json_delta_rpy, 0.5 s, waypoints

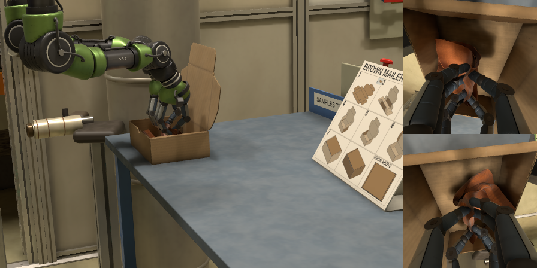R 439 -50 69, -9 16 -98, -99 6 10, 0, tips 0 -7 142, 12 7 144, -12 8 145. L 443 22 70, -10 -15 -98, 99 -6 -10, 0, tips 0 6 142, 12 -8 144, -12 -7 145. Base. Camera -191 -1828 536, 37 90 -25, 92 -39 -4

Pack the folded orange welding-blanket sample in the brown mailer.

{"right": {"position": {"x": 21.8, "y": -1.7, "z": -32.0}, "rotation": {"roll": -0.5, "pitch": -10.6, "yaw": -0.4}, "thumb": {"thumb_x": 0.0, "thumb_y": 14.4, "thumb_z": -7.2}, "index": {"index_x": 0.0, "index_y": -12.0, "index_z": -5.6}, "middle": {"middle_x": 0.0, "middle_y": -13.4, "middle_z": -6.1}}, "left": {"position": {"x": 22.7, "y": -0.8, "z": -32.2}, "rotation": {"roll": -0.6, "pitch": -10.2, "yaw": 0.5}, "thumb": {"thumb_x": 0.0, "thumb_y": -14.2, "thumb_z": -7.7}, "index": {"index_x": 0.0, "index_y": 12.3, "index_z": -5.3}, "middle": {"middle_x": 0.0, "middle_y": 12.8, "middle_z": -6.1}}, "base": {"forward": -0.1, "left": 0.1, "turn_left": 0.0}}
